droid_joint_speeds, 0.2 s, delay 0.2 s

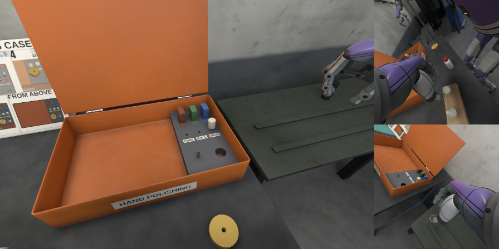R joints 148 97 -95 111 104 -77 -13, 415 -403 242, 0 0 -100, 88 48 0, 31, tips 15 24 125, 23 70 126, 6 69 125, -10 40 66. L joints 107 109 -83 139 122 -63 -62, 263 273 123, 0 0 -100, -14 99 0, 42, tips 15 -19 124, 24 -75 126, 6 -75 125, -10 -41 66. Torso joints 387. Base. Head -12 44. Camera 180 -17 451, 70 -15 -69, -21 -98 0

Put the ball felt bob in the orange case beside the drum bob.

[0.00, 0.00, 0.00, 0.00, 0.00, 0.00, 0.00, 0.68, 0.000, 0.000, 0.000, 0.000, 0.000, 0.000, 0.000, 0.000, 0.000, 0.000, 0.000, 0.000, -0.15, -0.05, -0.21, -0.04, -0.17, 0.24, -0.13, 0.61, 0.000, 0.000, 0.000, 0.000, 0.000, 0.000, 0.000, 0.000, 0.000, 0.000, 0.000, 0.000, 0.000, 0.000, 0.000, 0.00, 0.00, 0.00]
